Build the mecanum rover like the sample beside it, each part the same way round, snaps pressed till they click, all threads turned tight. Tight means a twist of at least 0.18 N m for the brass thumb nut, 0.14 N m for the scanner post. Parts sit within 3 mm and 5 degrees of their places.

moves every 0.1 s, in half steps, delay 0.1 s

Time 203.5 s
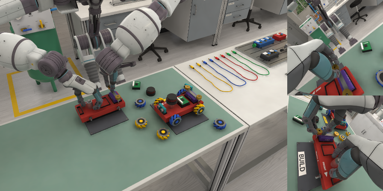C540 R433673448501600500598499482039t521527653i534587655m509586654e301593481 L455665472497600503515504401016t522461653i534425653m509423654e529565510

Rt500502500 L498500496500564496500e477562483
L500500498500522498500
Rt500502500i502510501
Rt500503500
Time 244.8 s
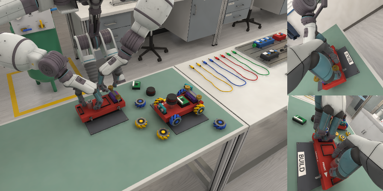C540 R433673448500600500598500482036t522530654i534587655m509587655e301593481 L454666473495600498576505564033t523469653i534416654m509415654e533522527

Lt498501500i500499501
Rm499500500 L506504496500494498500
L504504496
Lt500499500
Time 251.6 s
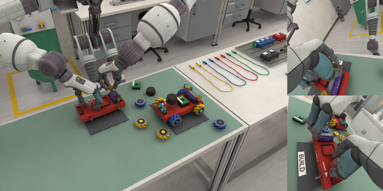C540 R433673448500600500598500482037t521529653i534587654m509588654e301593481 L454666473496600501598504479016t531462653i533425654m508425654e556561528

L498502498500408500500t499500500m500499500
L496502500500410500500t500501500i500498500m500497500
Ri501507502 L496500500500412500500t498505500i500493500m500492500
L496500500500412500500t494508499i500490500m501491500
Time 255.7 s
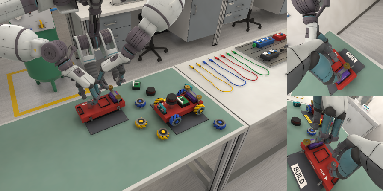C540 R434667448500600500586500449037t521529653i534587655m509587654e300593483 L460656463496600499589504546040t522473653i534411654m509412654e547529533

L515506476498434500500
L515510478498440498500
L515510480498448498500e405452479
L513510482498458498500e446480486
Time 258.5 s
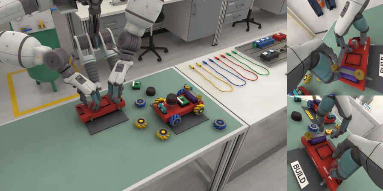C540 R434673448500600500587500451037t521528653i534585654m509587654e301594482 L465666455498600495531505595034t521469653i533415655m509414655e524519524

L502500496
L502502494
Ri500503501 L502502494
hold
Rt501503499
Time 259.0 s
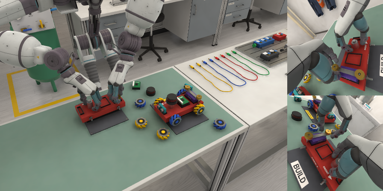C540 R434673448500600500587500451037t521529654i533585655m509587655e301594482 L465666455498600495531505595034t521469653i533415655m509414655e524520524

Ri501504500
R498524498 Lt500496500i500504500m500504500
Lt500493500i500508500m500507500e508502502
Ri500504501 L500502496500502500500t500490500i500511500m500510500
Rt501504500m499500500 Lt500496500i500506500m500505500
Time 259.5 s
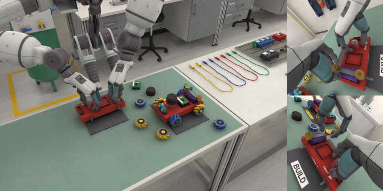C540 R434673448500600500587500451038t521529653i534587654m510587654e301594482 L465666455498600495531505595025t521465653i533420655m509419655e525520524

Li500505500m500505500
Lt501494498i500504498m500502498
L500502496500520500500t502481494i499510496m500508496
L500502496500556500500t504470489i498514494m499512494
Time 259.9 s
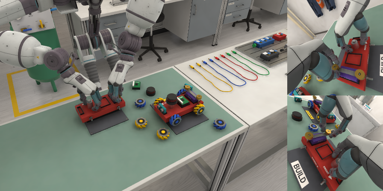C540 R434673448500600500587500452037t521529653i534587654m509587654e300594482 L465666455499600495533505594018t521463653i534425655m509423654e527521525

L502500496500582500500t504468488i497514495m499513494
Ri501502501 L502500496502590502500i497514495m499513494
Rt502504500m501500500 L502500494502592502500
Ri501503501 L500500496500594502500e562590502
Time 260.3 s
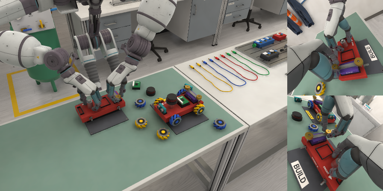C540 R434673448500600500587500451037t521529653i534586655m509587654e300594482 L465666455497600497580504560015t522460653i533425654m508425653e544534528

L502500496500572502500i498515495m500512495e542582495
L502500496502536500500
hold
Lt500474490i497515495m500512495
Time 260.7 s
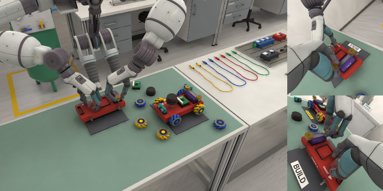C540 R434673448500600500587500451037t521528653i534586655m509587654e300594482 L466666455496600498597504522014t523460653i534425655m508425654e549544527

Rt502505499 Lt499478493i498512496m500509496
L500500498500496502500t500489497i499506498m500505498e506506502
L500500498500492500500t501500500i501500500m500501500e510504506
Ri500503501 L500502498500472500500t501500500i500499500m500499500e504482510
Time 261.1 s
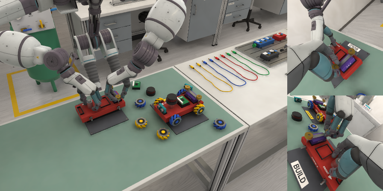C540 R434673448501600500587500451036t522530653i534586655m509586654e300594482 L466666455496600498597505524016t523461653i534425655m508424654e550545528

Rm499500500 L498502498500442500500
Rt501503500 L496500498500420500500t500500499i499499500m500499500
Ri500504501 L496502500500412500500i499498500m500499500
Rt501502500 L500502498500414500500t501503499i500494500m500495500
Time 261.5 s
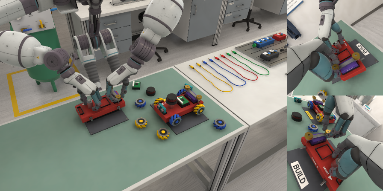C540 R434673448501600500587499451035t522531653i534586655m509586654e300594482 L465666455496600497577505564020t522464653i534423655m508423654e540529527

L502502496500416498500t500507500i500491500m500491500
L504502496500430498500t499508500m501492500e403450479
Rt501501501i500504501 L504504498500462496500t499504501m501496500
Rt501500501
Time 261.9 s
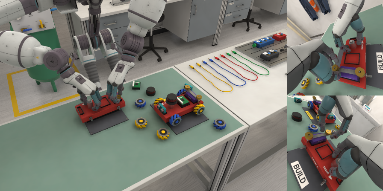C540 R434673448501600500587499452034t522531653i534587655m509586654e300594482 L465666455498600496533505594035t522470653i534415655m508414654e522518524

hold
Rt501499501 L502502496500500500500
Rt501498500 L500502496t499496500i500503500m500502500
Ri501504500 Lt499493500i500507500m500506500e512506502
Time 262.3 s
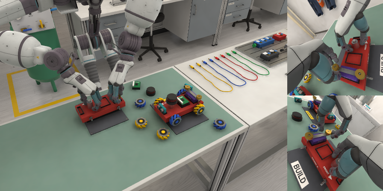C540 R434673448500600500588500452034t521531653i533586655m509586654e300594482 L466666455499600496531505595035t522470653i534414655m509414654e522518524

L500502498500502500500t499490500i500510500m500509500
Rt501498501i501505500 Lt500495500i500506500m500510500e516508503
Rt501497501m501500500 L500502496t500495500i500506500m500505500
Ri500504501 Lt500497499i499503499m500501499e516512501
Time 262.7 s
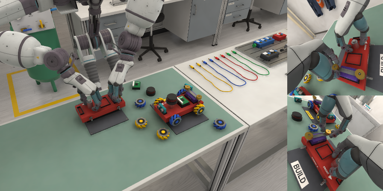C540 R434673448500600500587500452035t522531653i534587654m509586654e301594482 L465666455499600495532505595019t521463654i534422655m509423655e524519524

Rt501497501i500503501 L500504496500516500500t502484495i498508497m500505497
Rt501496501m500501501 L500502496500548500500t503472490i498512495m499510495
L500502496500576500500t504467487i498515494m499513494
Ri500502501 L500502496500590502500i498514495
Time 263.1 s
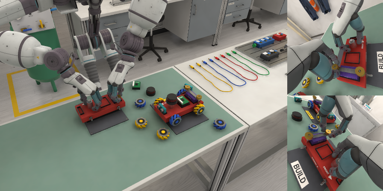C540 R434673448500600500587500452035t522531653i534588654m509586654e301594482 L465666455499600496553504585016t521461653i534425654m508424653e535525527

Rt501495501 L500502496502594502500m500513495
L500500496502594502500t503469488i497514495e560584502
Rt501496501 L500500496500578502500e546586495
Rm500502500 L502502496502542502500
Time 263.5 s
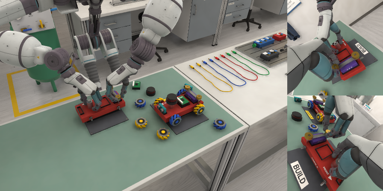C540 R434673448500600500587500452036t521530653i534586654m509586654e301594482 L466666455496600498594504534015t522460653i534425654m509424654e548542527

L500500496502514500500
Rt500495501 L498500498
hold
hold
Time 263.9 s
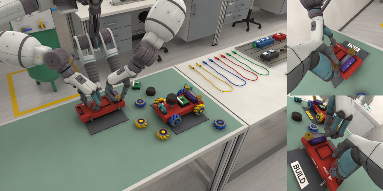C540 R434673448500600500587500452036t522530653i534587655m509587654e301594482 L466666455496600498597504522015t522460653i534424654m509424654e548544527

L500502498500494500500t502474491i498513496m499512495e510504506
L500502498500484500500t501489497i499506498m500505498e512502508
Rm500500501 L498502498500456500500t500501500i500499500m501500500
L496502498500428500500m500499500
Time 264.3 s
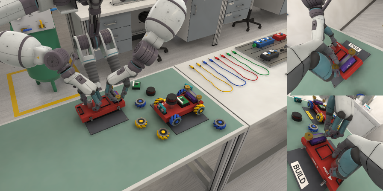C540 R434673448500600500587500451036t521530653i534586655m509587654e301594482 L466666455496600498595505531016t521461653i534424654m509424654e549541528

Rt500495501i501504501 L496500498500416500500i500499500
L498502498500414500500t501499500i500499500m499499500
L500502498500416500500t501500500i500497500m500498500
Rt500494501 L500504498500420498500t501505499i500494500m500494500
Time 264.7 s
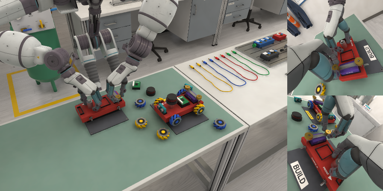C540 R434673448500600500587500451036t521530653i534586655m509587655e301594482 L465666455496600496559505580020t521463653i534423654m508422654e532523526

L502504498500446496500t501508499i500492500m500493500
L502504498500478496500
Ri500504501 Lt500503500
L500502498500500500500t500500501
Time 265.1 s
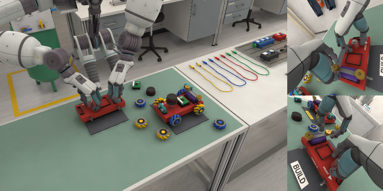C540 R434673448501600500587499452036t522530653i534587655m509587655e301594482 L465666455499600496531505595035t522471652i534415654m509415654e521518524

Lm501501500
Rt500494501 L498502496t500496500i499504500m501504500e512506502
Lt500493500i499507500m500508500e516510503
L502504498500502500500t500490500i500510500m500510500
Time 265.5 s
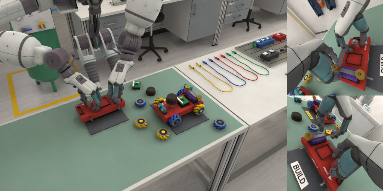C540 R434673448501600500587499452036t522530653i534586655m509587655e301595482 L465666455499600495531505595031t522469653i534416654m509417654e523519524

L502502498t500490500i500504500m500505500e514506502
Rt500493501m499500500 Lt500497500i500504500m500504500e516508503
L500502496500504500500t500498499i499502500m500502499e518510503
L498502496500530500500t501486495i499508497m499508496e544522509
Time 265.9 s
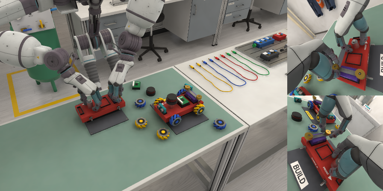C540 R434673448501600500587499452036t521530653i534586655m509587655e301594482 L466666455499600495532505595019t522462654i534422655m509423655e526521525

Ri500505500m500500499 L498502496500564500500t502474491i498513496m499513494
L502502496502586502500t503469488i498514495m499515493
Rm501500500 L502502496502592502500t503469488
L500502496500592502500i498514495m499515494
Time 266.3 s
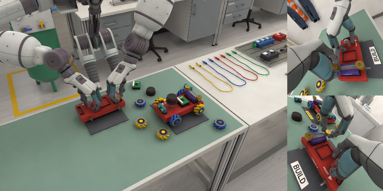C540 R434673448500600500587500452037t521530653i533587654m508587654e301594482 L466666455497600497572504569015t523460653i534425654m509425654e541531528

Ri501504501 L500500496500590502500e554590498
L502500498502562500500e534570495
Ri501503501 L502502498502526500500
Rt500493501
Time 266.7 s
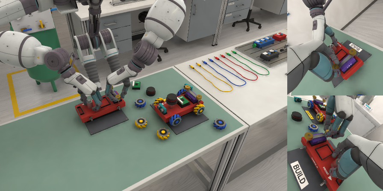C540 R434673448500600500587500452037t522529653i534587654m509586654e301594482 L466666454496600498597504523014t524460652i534424654m508426654e549544527

hold
Lt500475491i497513496m500512495
L500502498502494500500t500489497i499505498m500505498
L498502498500488500500t500501500i501500500m500500501e502494504
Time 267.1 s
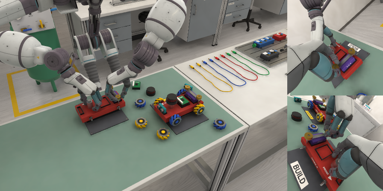C540 R434673448500600500587500451037t522529653i534587654m509586654e301594482 L466666454496600498597505523014t524460652i534424654m508426654e549544527

Ri500502501 L498502500500462500500i500499500m500499500e498472510
Rt499493501 L498502500502434500500
L496500500500418500500t500500499i499499500m500499499
L496502498500412498500t500501500i500498500m500499499
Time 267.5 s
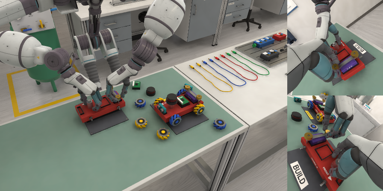C540 R435673448500600500587500451037t521529653i534586655m509586654e301594482 L466666455496600498584505554019t523462653i534423654m508423655e543533528

L498502498500412498500t500505500i500494500m500493499
L500502498500416498500t499508500i500493500m501490499
L504502498498440498500t499509500m501492500
L504502498498472498500t499504500i499497500m501497501
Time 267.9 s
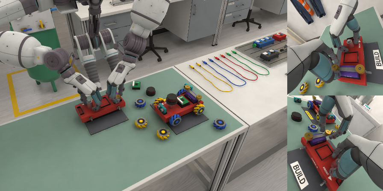C540 R434673448501600500587499451037t521529653i534587655m509587654e301595482 L465666455497600496537505593032t523468653i534417654m508415653e524519524

L504504496500492498500t499500500
hold
L498502498t499500500
Lt500497501i500503500m500503500e506500502
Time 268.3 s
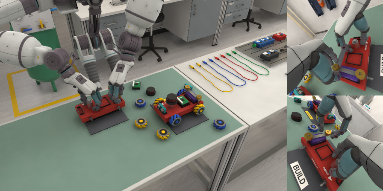C540 R434673448501600500587500451037t521529653i534587655m509587654e301594482 L466666455499600496531505595035t522470653i533415654m509414655e522518524

Lt500494501i500507500m500507500
Lt500490500i500510500m500510500e516508503
L500502496500502500500t500489500i500504500m500505500
Lt500495500i500505500m500505500e518510503
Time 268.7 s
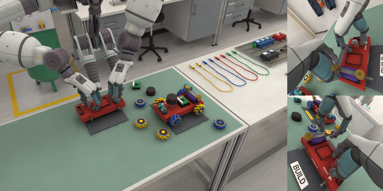C540 R434673448501600500587499451037t521529653i534587655m509587654e301595482 L465666455499600495531505595021t522464653i533422655m509422655e524520524

L500502496500502500500t500500499i500501500m500501500
Rt499494501 L500502496500524500500t501488496i499507498m500507497
Ri500502500 L500502496500558500500t502476491i498512495m499512494
L502502496500582502500t503469488i498515494m499515493
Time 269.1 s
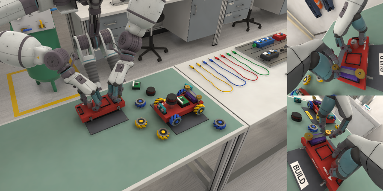C540 R434673448501600500587499451037t521529653i534587655m509587654e301594482 L465666455499600495544505590017t522462653i533424654m509424654e532524526

L502502496502592502500m499513494
L500500496502594502500m499513494
L498500496500592502500t500471489i497515495e554586498
L502500498500568502500t499471489e540574497
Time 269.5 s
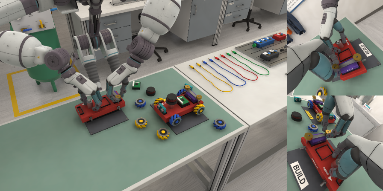C540 R434673448500600500587500451037t521529653i533587654m509586654e301594482 L466666455496600497590504544014t525460652i534425654m508426653e546539527

Rm500501500 L502500498502532500500
L500500498502508500500
Rt500495502
Lt497472489
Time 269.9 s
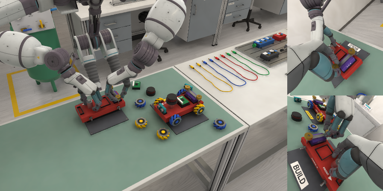C540 R434673448500600500587500451037t521529653i534587654m509587654e301595482 L466666454496600498597505523014t525459652i534424654m507426654e548543527

Ri501501501
Rt500493501 Lt497480493i498511496m501509496
Lt499494498i499503499m500503499e506506502
Ri500501500 L498498498t500501500i500499500m500499500
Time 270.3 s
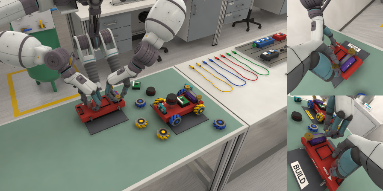C540 R434673448500600501587501451037t522529654i534587655m509587654e301595482 L466666454496600498597505523014t525459652i534424654m508425654e549544527

Rt499494500 Le512508506
R494516500i500501500 L500498498i500499500m500499500
R494490500 L500498498t500500499e512508506
R492456498 L500490500500502500500t500503500i500497500m500497500e514508508
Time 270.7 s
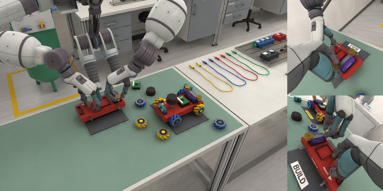C540 R434673448500600501587501451040t521527654i534588655m509587654e300594482 L466666454496600498597505523019t526462653i534421655m507423654e551546528

R480426487t500501500i500499500 L502466506500508500500t498507500i500493500m500492500e516496514
R461424479t501504499 L507450518500518500500t497512500i500489500m501489500e515486518
R435450462t501505499 L515450538500540500500t497513500i500488500m501487500e525498523
R417486453 L522470559500560500500t498512500i500489500m501488500e527520517
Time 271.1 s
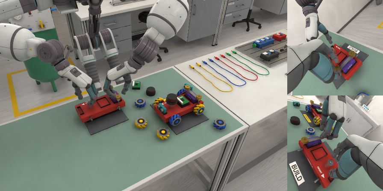C540 R428659445500600500587500451040t521527654i534587655m509587654e294586488 L467658457496600498599504512036t524471653i534413655m508415654e555545532

R419500451 L526480563502570500500t498511500i500489500m501488500
R435504460t500501500 L528490565502572500500t499511501i500489500m501489500
R463502477 L528494565502572500500t499511501i500489500m501489500
L528498569502572498500t500511500i500489500m500489500
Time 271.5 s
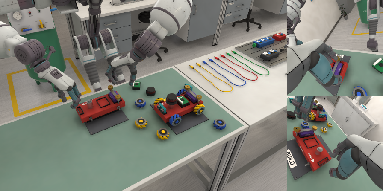C540 R412658436501600500587500451038t522529653i534587655m509587654e288582496 L472653471495600500593504462064t522484653i534399655m509400654e559548534

L526504569502574498500t500511500i500489500m500488500
L526512569504574498500t500509500i500492500m500491500e483500483
L526526567504572498500e479502479
L524540567502572498500
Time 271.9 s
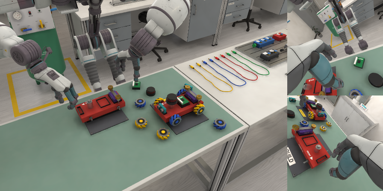C540 R412658435500600500587500451037t522529653i534587655m509587654e288582496 L478655486497600502560504420089t521497653i534387655m509387654e557549532

L524560569502572498500
L524570567502570498500
L522570559502562498500
L517560547502548498500e489530482
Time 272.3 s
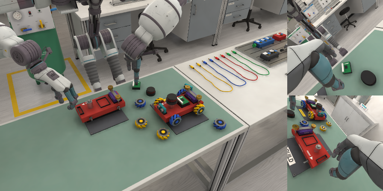C540 R412658435500600500587500451037t522529653i534587655m509587654e288582496 L484667500498600503512503401091t521498653i534386655m509386654e554554528

L509534526502528498500e496526490
L502514510e500514496
Le498500498
hold
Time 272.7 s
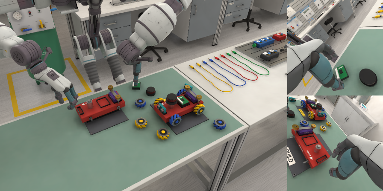C540 R412658435500600500587500451037t522529653i534587655m509587654e288582496 L486673504500600504495504400091t521498653i534386655m509386654e554557527

hold
hold
L500502502
hold
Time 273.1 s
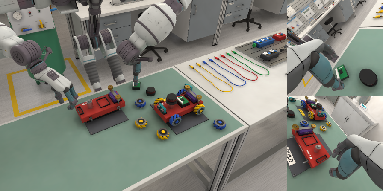C540 R412658435500600500587500451037t522529653i534587655m509587654e288582496 L485673504500600504495504400091t521498653i534386655m509386654e553557527

L498500502
hold
hold
L500504500m500501500
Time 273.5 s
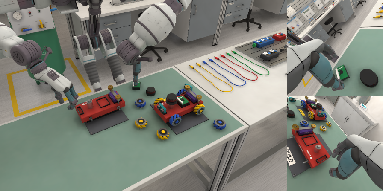C540 R412658435500600500587500451037t522529653i534587655m509587654e288582496 L485673505500600504495504400091t521498653i534386655m509386654e553557527

L500522500t500497500i500503500m500504500
L500540500498502500500t500496500i500505500m500505500
L500548500t500496500m500505500e506546496
L500546500t500496500i500505500m500505500e512560500
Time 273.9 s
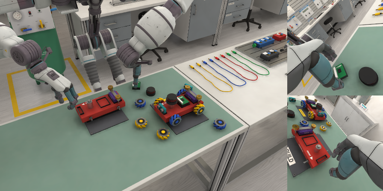C540 R412658435500600500587500451037t522529653i534587655m509587654e288582496 L485680505500600504494504400084t521495653i534391655m509391654e553563526

L500538500t500496500i500505500m500505500e512550502
L500528500t500496500i500505500m500505500e502528498
L500512500t500496500i500505500m500505500
L498504500t500496500i500505500m500505500
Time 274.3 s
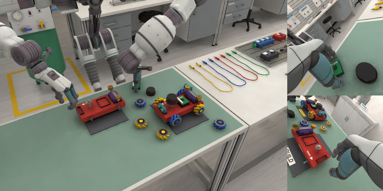C540 R412658435500600500587500451037t522529653i534587655m509587654e288582496 L485686504500600504494504400074t522491653i534396655m509397654e555570526

Lt500496500i500505500m500505500
Lt500496500i500505500m500505500
Lt500496500i500505500m500505500
Lt500496500i500505500m500505500
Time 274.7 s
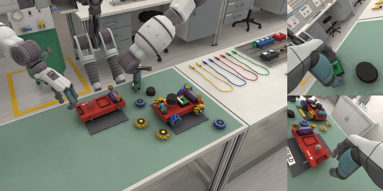C540 R412658435500600500587500451037t522529653i534587655m509587654e288582496 L485687504500600503494503400063t521486653i534402655m509403654e554570525

Lt500496500i500505500m500505500
Lt500496500i500505500m500505500
Lt500496500i500505500m500505500
Lt500495500i500505500m500505500
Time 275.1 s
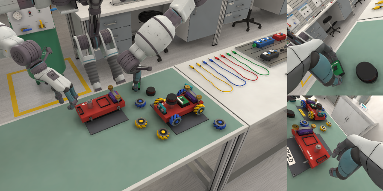C540 R412658435500600500587500451037t522529653i534587655m509587654e288582496 L485687504500600503494503400054t521483653i534408655m509408654e554570525

Li500502500m500502500
Lt501483498i499507499m500506498
Lt502472495i499512497m500511496
Lt502468493i498515496m499513495
Lt502467493i498517496m499516495
hold
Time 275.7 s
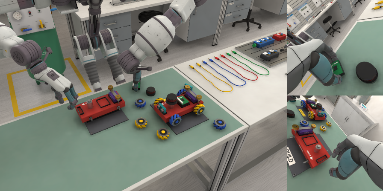C540 R412658435500600500587500451037t522529653i534587655m509587654e288582496 L485687504500600503494503400050t521480653i534410654m509410654e554570525

Lt503468493
hold
hold
L500498500
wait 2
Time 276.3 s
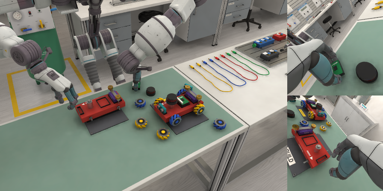C540 R412658435500600500587500451037t522529653i534587655m509587654e288582496 L485686504500600503494503400050t521480653i533410654m509410654e554570525

hold
L502464500
L502424500
L500392500
L496384496500498500500e507426522
